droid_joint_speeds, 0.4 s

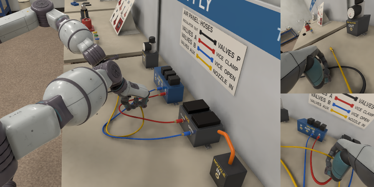R joints 148 60 -114 110 -111 55 -111, 793 -271 71, 3 17 -99, 99 -12 1, 0, tips 23 49 132, 29 62 134, 9 56 78. L joints 137 27 -109 101 72 -103 153, 782 105 2, 17 -4 -98, -22 -98 0, 0, tips 25 -45 134, 29 -65 136, 9 -56 79. Torso joints 305. Base. Camera 515 -1001 678, 31 77 -56, 92 -38 -1

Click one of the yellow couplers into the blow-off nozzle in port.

[-0.01, -0.02, 0.00, -0.02, -0.01, 0.02, 0.04, 1.00, 0.000, 0.000, 0.000, 0.000, 0.000, 0.000, 0.000, 0.000, 0.000, -0.01, 0.00, 0.00, 0.00, 0.00, 0.00, 0.00, 1.00, -0.002, 0.007, 0.002, -0.002, -0.009, 0.002, 0.000, 0.000, 0.003, 0.000, 0.000, 0.000, 0.000]
